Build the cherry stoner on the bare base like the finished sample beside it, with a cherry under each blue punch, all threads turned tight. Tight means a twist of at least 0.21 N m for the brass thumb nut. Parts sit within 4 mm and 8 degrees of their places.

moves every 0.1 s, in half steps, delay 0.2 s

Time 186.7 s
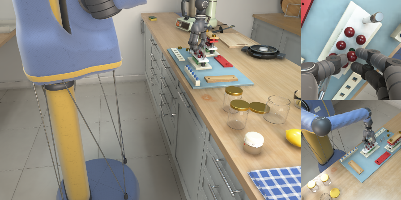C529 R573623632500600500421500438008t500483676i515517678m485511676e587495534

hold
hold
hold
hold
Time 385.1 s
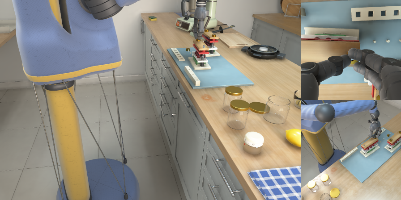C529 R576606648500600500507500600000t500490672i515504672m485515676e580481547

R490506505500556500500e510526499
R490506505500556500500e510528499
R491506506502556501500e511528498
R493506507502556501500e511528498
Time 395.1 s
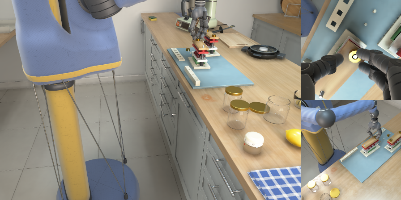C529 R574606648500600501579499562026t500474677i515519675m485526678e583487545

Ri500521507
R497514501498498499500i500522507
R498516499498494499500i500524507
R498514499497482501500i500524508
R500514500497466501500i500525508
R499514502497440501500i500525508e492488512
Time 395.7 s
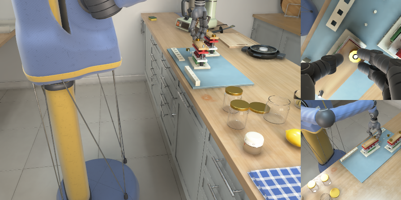C529 R574605648501600501574498567027t500474677i515521676m485525678e583487545

R499514502496416499500i500525507e489480517
R495516504494406501500i500525507e490484520
R498512503496404499500i500503501e489482517
R498498499498404499500i500485496e487474508
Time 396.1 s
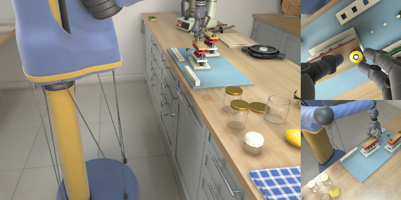C529 R574607648500600501527499596038t500474677i515543683m485526678e581482546

R495494497498404499500i500481495
R498494496498402499500i500487496m500498500e483470511
R500496500497400501500
R499498502497402501500m500496499e483472515
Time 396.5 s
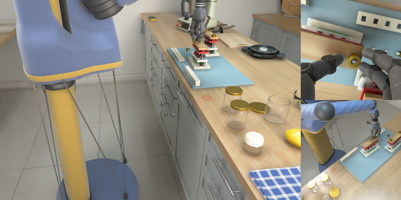C529 R575607648501600500455500589031t500474677i515527679m485527679e577475548

R499500502500402500500
R499498502500402500500m500497499e481470514
R497498501498400499500
R496496502498402499500m500497500e477470521
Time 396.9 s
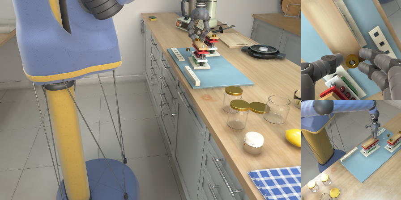C529 R575607648500600500406500534029t500474677i515525678m485525678e573468551

R498498503500406500500m500500501
R499500502500420500500m500501500e499502504
R497500501500440500500e509514497
R497502501500466500500m500501500
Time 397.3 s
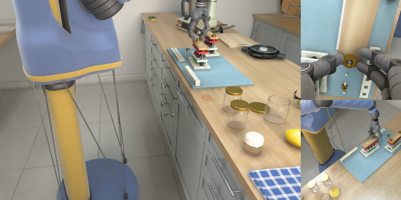C529 R575607648500600500404500472028t500474677i515525678m485523678e569463554

hold
hold
hold
R495496504i500496500m500496500
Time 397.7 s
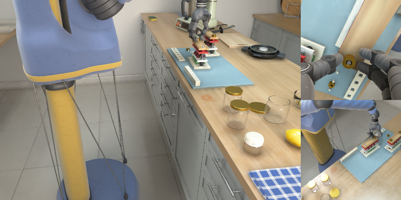C529 R575608648500600500412500452029t500473677i515525678m485524678e570464553

R497496505t500501500i500489500m500489500
R495496504t500507498i500496499m500496499
R496496502500506500500t500515494i500492496m500492496
R497496501500526500500t500523491i500489494m500488494
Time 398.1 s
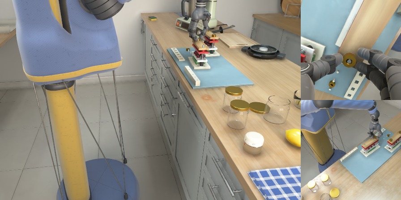C529 R575608649500600500412500452022t500473677i515518678m485518678e569464554

R496498499500544500500t500524490i500488494m500487494
R495498497500554500500t500523491i500490497m500486495
R493502496500556500500t500518493i500496499
R495506497500556500500t500510497i500499500m500491497e514528500
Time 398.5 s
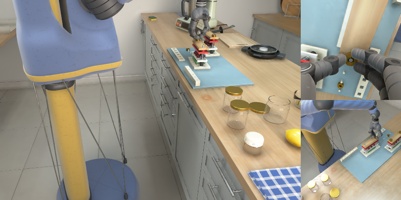C529 R575607649500600501402501479003t500486672i515508672m485515675e572466552

R495506497499556502500i500499500m500490497
R495508497499556502500t500511496i500499500m500489496
R496508495499558502500t500511495
R497508498499558502500t500512495i500498500m500487496e513526499
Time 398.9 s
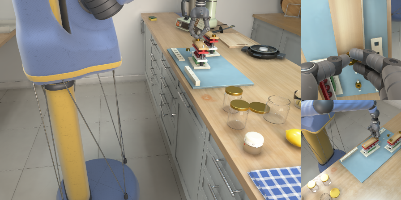C529 R575606649501600501402500520001t500488673i515506673m485516676e574471550

R497508498499556502500m500486495
R495508497500556500500t500512494i500498499
R495508497500558500500t500512494i500498499m500484494
R493508496499558502500e512526500
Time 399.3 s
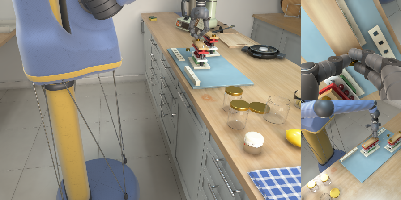C529 R575606649500600501416500554000t500489672i515504672m485517677e576473549

R495508497499558502500
R496510495497556501500
R499510494497556501500
R501510496497558501500t500512494
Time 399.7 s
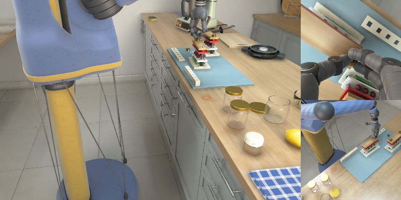C529 R574606649500600501445499583000t500489672i515504672m485517677e578477547

R501510496497558501500e511524502
R498508496499558502500m500482493e508522503
R495508497497558501500t500509496i500499500m500483494e509524501
R495508497497556501500t500507497i500502501m500485495e509526504
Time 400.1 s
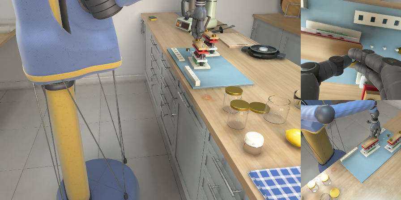C529 R575606649500600501483499599000t500491672i515504672m485519677e580482546

R495510497497558501500t500507496i500501500e511526502
R496510495497558501500t500508496m500484495e510526499
R496508495499556502500t500508496i500499500m500483494e506522502
R495506497499556502500t500508496m500483494e498500506
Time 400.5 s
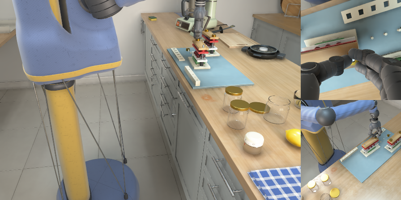C529 R574606649501600501530499595000t500492671i515505671m485518677e582486546

R494506498499558502500e495492511
R490508501499560502500i500499500
R492506502500556500500t500509495i500499500m500485494
R492506502500536500500t500508496
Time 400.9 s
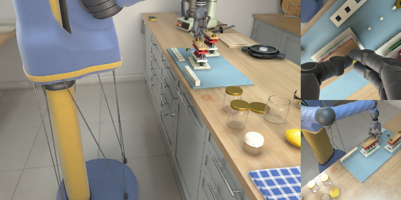C529 R575606649501600501563499578000t500493671i515504672m485515676e581484546

hold
hold
hold
R496500502
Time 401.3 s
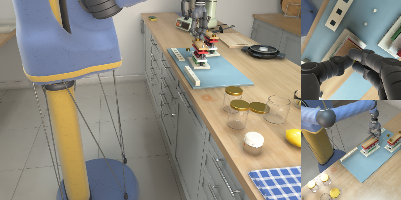C529 R574607648501600501578499563000t500493671i515504671m485514676e582487546

R497494501t500504498i500503502m500491496
R499488502t500493503i500511505m500506502
R499484502t500483506i500518506m500517505e496490499
R497482501t500481506i500518505m500518505
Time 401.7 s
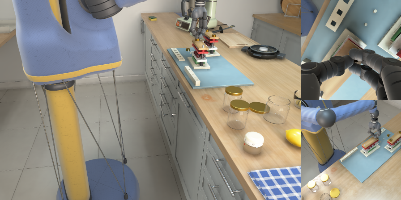C529 R574606649500600500578499563000t500493671i515507673m485507673e582486546

R496482499500496500500m500512503
R497488501500480500500i500505501
R499496502498460499500
R501498503498438499500t500499500e492484509
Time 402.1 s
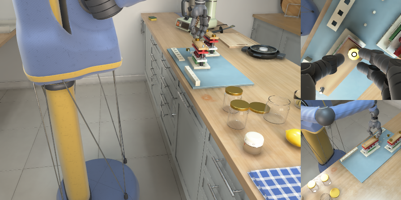C529 R574603649500600501574499568027t500475677i515524678m485524678e581483545

R499498504499424502500
R498498503499418502500e490478508
R499498502498416499500
R499496502499416497500
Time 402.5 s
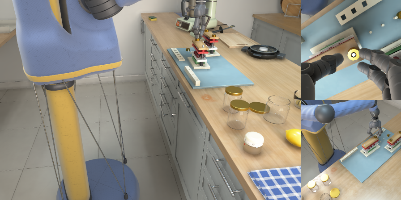C529 R575603649500600500529500596028t500474677i515525678m485524678e579479547

R498498503500416500500e487478508
R499498504500416500500
R499498504500416500500
R499498502498414499500e484476513
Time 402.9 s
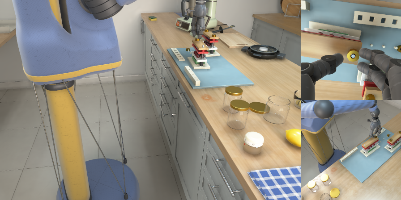C529 R575603649500600500473500596028t500474677i515525678m485524678e577474548

R499498502498416499500
R498496503500418500500e483476515
R499498502500420500500
R499496502500434500500
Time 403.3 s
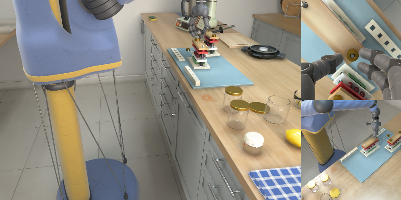C529 R575603650500600500416500554028t500474677i515525678m485524678e572467551

R498498503500454500500
R499498502498476499500
hold
hold
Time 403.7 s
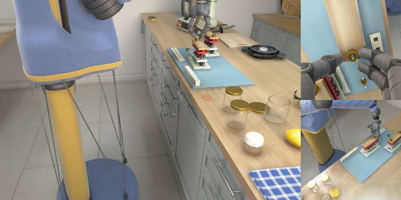C529 R576603650500600500402500520028t500474677i515525678m485524678e570464552

R496516502e505512508
R493532503e508522513
R493524503e509520508
R497508501e506510502
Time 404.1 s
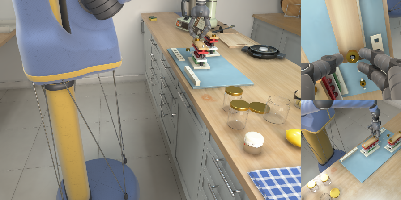C529 R575607650500600500402500520028t500474677i515525678m485524678e570465554

Re503504499
hold
hold
hold
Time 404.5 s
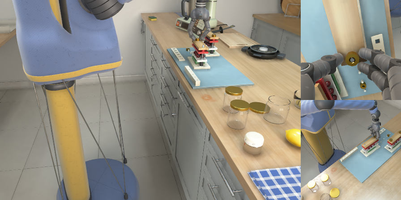C529 R575608650500600500402500520028t500474677i515525678m485524678e570466555

R496498502t500505500i500495500m500495500
hold
Rt500505500i500494500m500495500
Rt500505500i500494500m500495500
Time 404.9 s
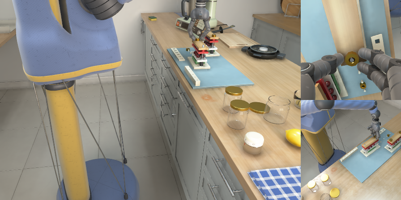C529 R575608650500600500402500520022t500477677i515522678m485521678e570466555

Rt500500499i500494500m500495500
Ri500494500m500500499
R497498501500506500500t500507497i500496498m500495498
R497498501500512500500t500519493i500489495m500487495
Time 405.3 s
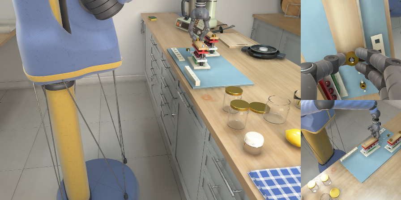C529 R575608650500600500402500520018t500478677i515517679m485519679e570466555

R497498501500518500500t500527488i500483491m500480492
R497496501501520498500t500521492i500486494m500484494
R496496502501512498500t500521491i500485493m500483493
R494496501500504500500t500523490i500483493m500481493
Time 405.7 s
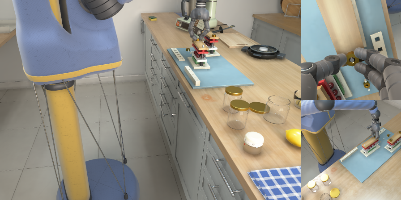C529 R575608650500600500405500530013t500481676i515516678m485518678e571467554

Rt500526487i500481491m500479491
Rt500527487i500480491m500478491
R496496502500504500500
R496496502500516500500
R494496501500524500500
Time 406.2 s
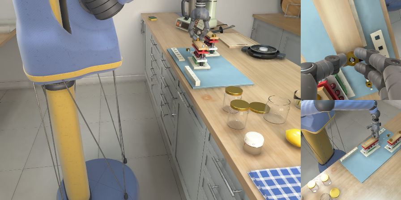C529 R575608650500600500406500533013t500481676i515515678m485517678e572468554

R496496502500518500500
hold
hold
Rt500521491i500486494m500483493
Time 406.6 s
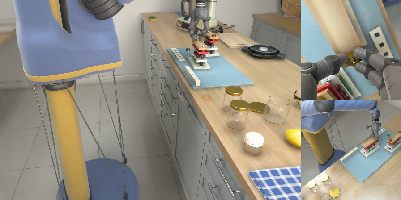C529 R575608650501600500410501543013t500481676i515514677m485518678e572469553

Rt500507497i500495498m500494498
Rt500499500i500501500m500501500
R496498502t500498500i500502500m500502500
Rt500497500i500503500m500503500
Rt500497500i500504500m500504500
Rt500494500i500510500m500506500
Rt500494500i500511500
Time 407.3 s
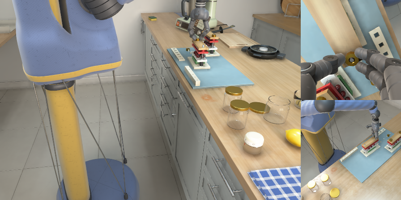C529 R575608650500600500410500544020t500477676i515517678m485521678e573469553

Rt500498500i500507500m500503500
Ri500502500m500501500
Ri500499500
hold
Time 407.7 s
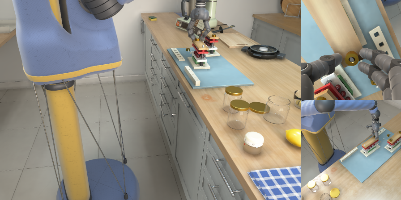C529 R575608650500600500410500544033t500472676i515527678m485526678e573469553

hold
R497484501
R496472507e493486500
R492476531500492500500e485488526
R488494562500480500500e481504562
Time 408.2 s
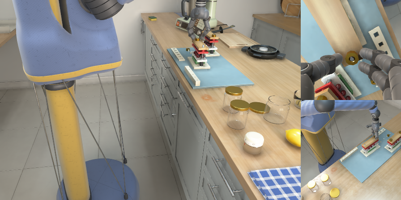C529 R575605651500600500410500544031t500473676i515526678m485526678e572467553

R486522594500470500500e477524593
R486548613500464500500e473542614
R485562617498462499500
R486570613501462498500
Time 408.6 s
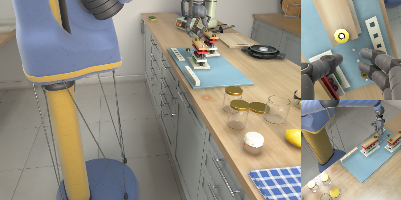C529 R573609669499600500403500524031t500473676i515526678m485526678e566471572

R485574607504464498500
R486576598502468497500e482596593
R488570576501476498500e496606569
R493562551501484498500e500590543
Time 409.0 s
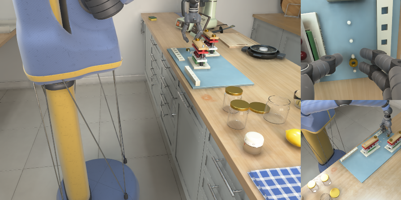C529 R571624690500600499400500500031t500473676i515526678m485526678e561481590

R496540524e503558521
R497516505e508532503
R498502496e508516495
Re504512498
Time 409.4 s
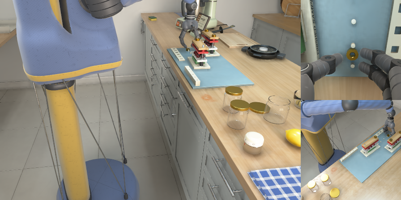C529 R570635700500600499400500490031t500473676i515526678m485526678e559498601

hold
R499500502500498500500
hold
hold
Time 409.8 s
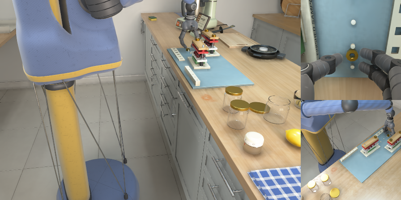C529 R570636700500600500401500490031t500473676i515526678m485526678e560500601

hold
hold
R499496497
hold
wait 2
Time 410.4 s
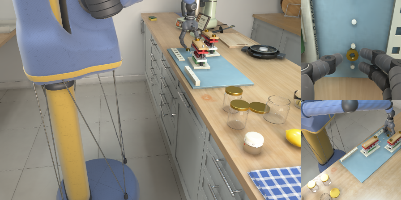C529 R570636699500600500401500490031t500473676i515526678m485526678e561500600

R496516499
R497530498
R497522498
hold
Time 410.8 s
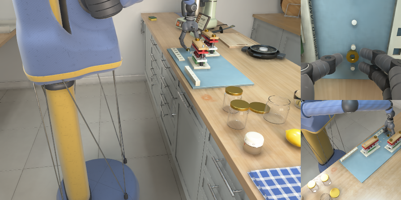C529 R570639699500600500401500490031t500473676i515526678m485526678e561502601

R497498501
hold
Rt500503500i500497500m500495499
Rt500504500i500491500
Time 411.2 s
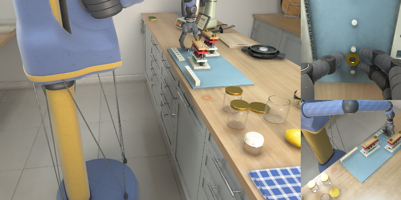C529 R570640699500600500401500490031t500473676i515526678m485526678e561503601

Rt500504500i500496500m500495500
Rt500504500i500496500m500496500
Rt500504500i500496500m500496500
Rt500504500m500499500
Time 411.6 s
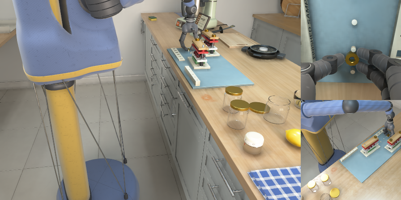C529 R570640699500600500401500490021t500477676i515521678m485521678e561503601

Rt500501499i500499499m500498499
Rt500504498i500498498m500496498
Rt500505497i500497498m500495498
R498492499t500506498
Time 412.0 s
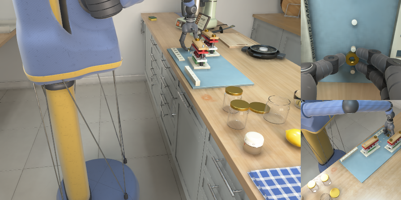C529 R570640699500600500401500490019t500478676i515519677m485520678e561503601

R497482498i500497499
R497460491500492500500m500495499
R499440480500480500500i500496499
R502420456500458500500t500505499m500495499e504426462
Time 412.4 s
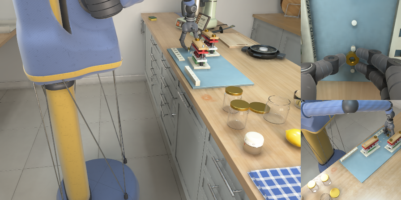C529 R570636698500600500401500487015t500481675i515518677m485519677e561500599

R503412433500436500500t500504499i500496499m500497499e502402446
R504418424500428500500t500498502i500501502m500502501
R501452451499452502500t500498501i500502501m500501501
Rt500496502i500503502m500503502
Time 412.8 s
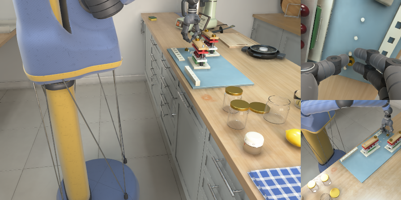C529 R571619686501600501415501448007t500485674i515514676m485514676e562479587

R499502502497498501500i500501501m500501501
hold
hold
hold
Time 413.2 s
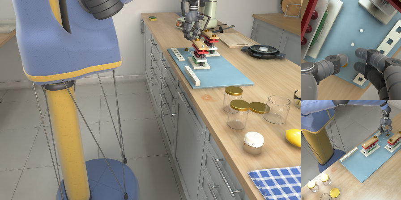C529 R571618684500600500419500441013t500482676i515517678m485517678e562477586

R492506516500508500500t500494500i500506500m500506500
R488520537500516500500t500491500i500509500m500509500
R484546557500522500500
R483564566500526500500
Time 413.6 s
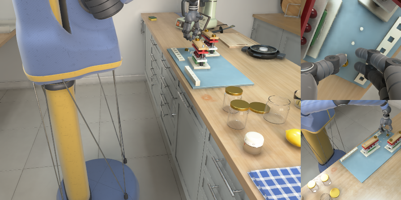C529 R570620688500600500416500446022t500477676i515521678m485521678e561481590

R485566555500524500500
R488552537501516498500e504576531
R492532516e510560514
R497516501501502498500
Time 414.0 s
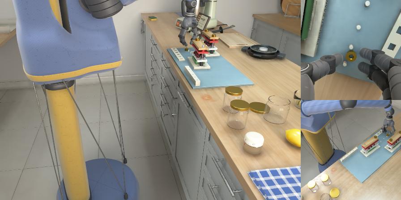C529 R568632698499600499408499460030t500473676i515525678m485525678e559493599

hold
hold
R497498501
hold
